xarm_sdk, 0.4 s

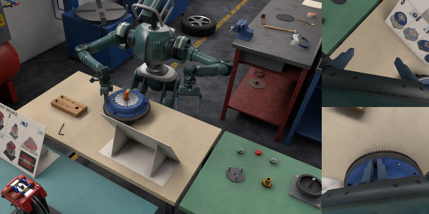R 478 -117 89, 0 0 -100, -92 -38 0, 12. L 477 415 218, 39 17 -91, 40 -92 0, 110. Base. Camera 1747 732 1277, -72 -27 -63, -39 92 5
right.set_servo_cartesian([478.5, -116.8, 89.1, -179.8, -0.1, -67.5])
right.set_gripper_position(91)
left.set_servo_cartesian([476.5, 414.7, 217.9, 180.0, -24.8, 23.3])
left.set_gripper_position(850)
base.move(0.0, 0.0, 0.0)

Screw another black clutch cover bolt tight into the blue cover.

right.set_servo_cartesian([485.3, -118.2, 89.6, -179.8, -0.1, -67.4])
right.set_gripper_position(169)
left.set_servo_cartesian([476.7, 414.3, 217.7, 180.0, -24.8, 23.3])
